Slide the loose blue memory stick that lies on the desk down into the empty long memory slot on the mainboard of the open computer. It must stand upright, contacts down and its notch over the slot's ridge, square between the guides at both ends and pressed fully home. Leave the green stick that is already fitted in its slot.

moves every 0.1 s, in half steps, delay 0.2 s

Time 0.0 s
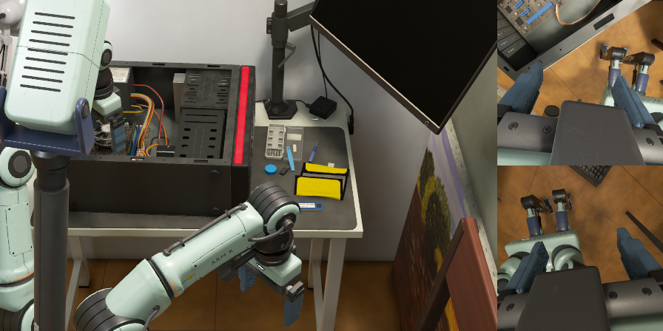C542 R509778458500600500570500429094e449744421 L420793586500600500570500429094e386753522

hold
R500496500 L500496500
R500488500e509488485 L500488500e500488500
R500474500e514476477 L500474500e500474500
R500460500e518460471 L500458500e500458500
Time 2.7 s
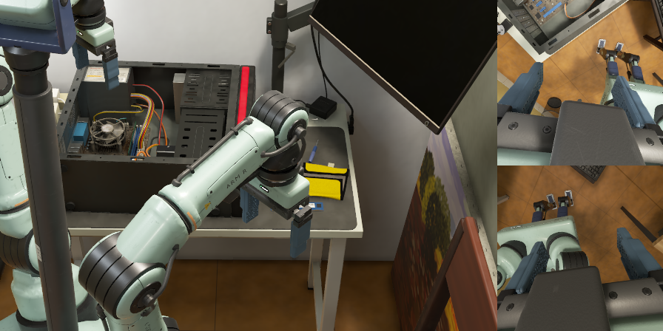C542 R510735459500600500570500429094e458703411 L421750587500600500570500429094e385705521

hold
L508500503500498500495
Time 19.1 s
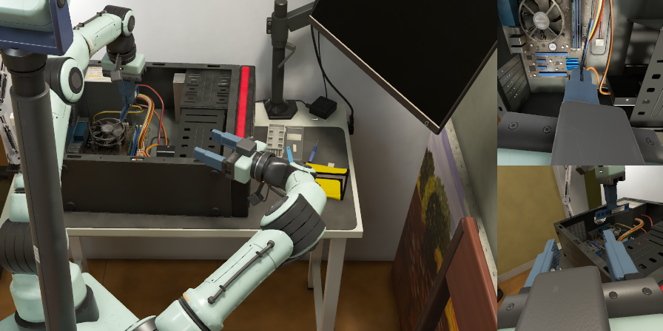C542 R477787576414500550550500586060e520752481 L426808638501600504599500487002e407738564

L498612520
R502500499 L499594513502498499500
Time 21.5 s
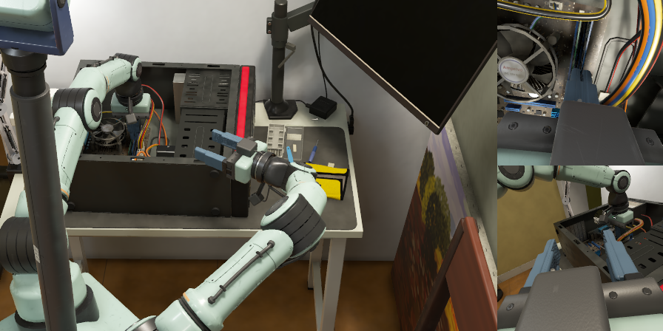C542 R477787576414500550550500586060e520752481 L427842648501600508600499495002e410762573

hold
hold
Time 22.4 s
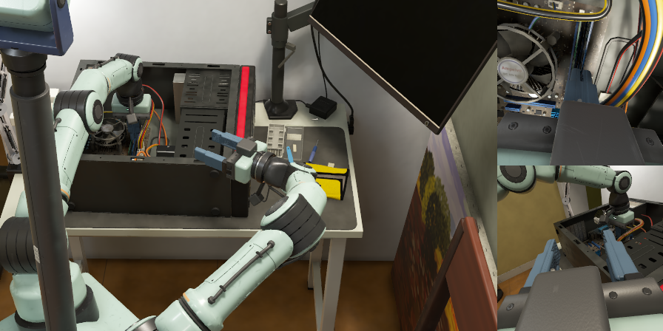C542 R477787576414500550550500586060e520752481 L427843648500600506600500495002e411764574

L498494501508500492500
L499494498509500492500
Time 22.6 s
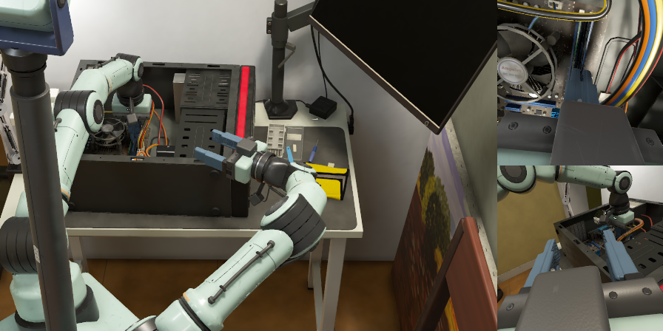C542 R477787576414500550550500586060e520752481 L427843648500600506600500495002e411764574

hold
L504500498501500497500
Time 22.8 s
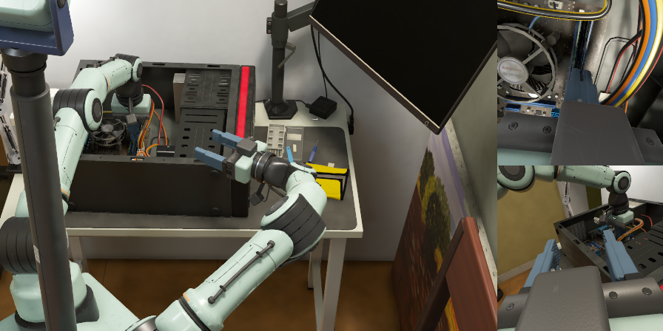C542 R477787576414500550550500586060e520752481 L427843647502600508600499495002e410761573

L503502501498500496500
L503502501499500498500
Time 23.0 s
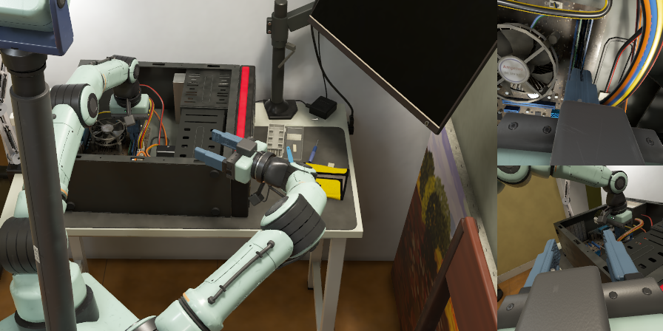C542 R477787576414500550550500586060e520752481 L427842647504599511600497495002e409758572

hold
L503504501500500504500
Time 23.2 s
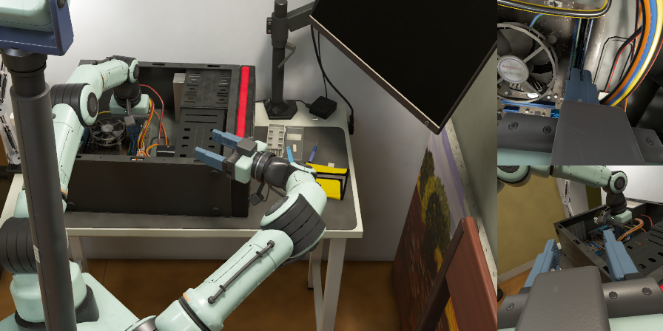C542 R477787576414500550550500586060e520752481 L427842647504599510600496495002e408759573

L503506501501500506500
hold
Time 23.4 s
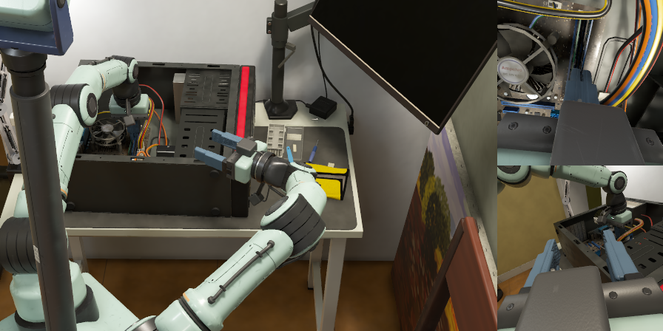C542 R477787576414500550550500586060e520752481 L427842647505599510600496495002e408759573

L501506502499500503500
L500502500496500502500
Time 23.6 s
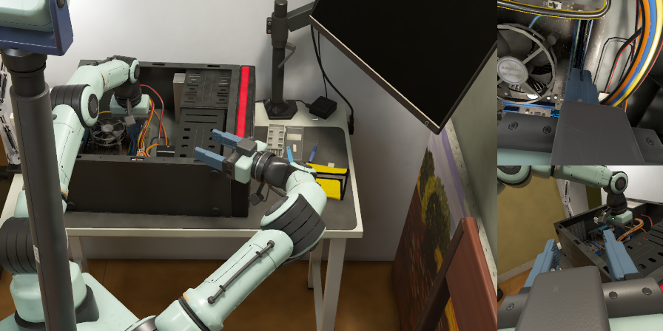C542 R477787576414500550550500586060e520752481 L427843647502599510600498495002e410760573

L498500501492500501500
hold
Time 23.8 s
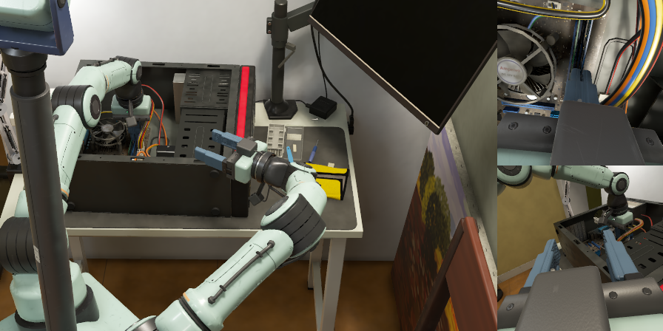C542 R477787576414500550550500586060e520752481 L427843648501599510600499495002e410761573

hold
L500500500
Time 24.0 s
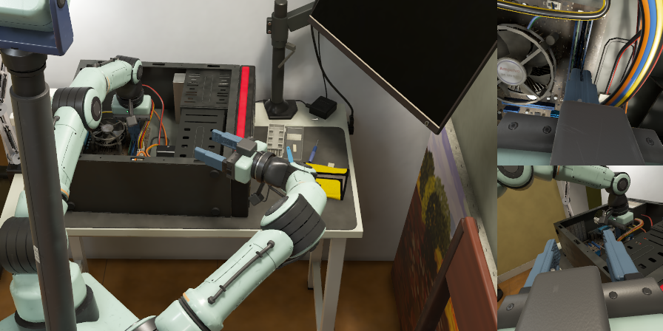C542 R477787576414500550550500586060e520752481 L427843648501600508600499495002e411763573

hold
hold
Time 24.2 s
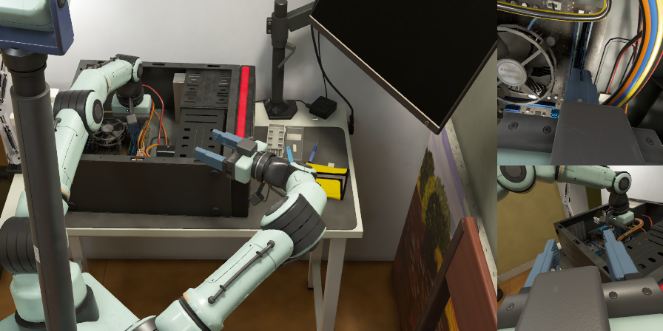C542 R477787576414500550550500586060e520752481 L427843648501600507600499495002e411763574

L500500500500500500510
L500500500500500500506
hold
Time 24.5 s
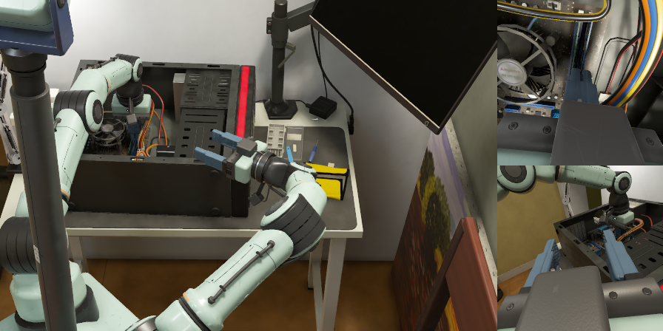C542 R477787576414500550550500586060e520752481 L427843648501600507600499495002e411763574

hold
L501498502
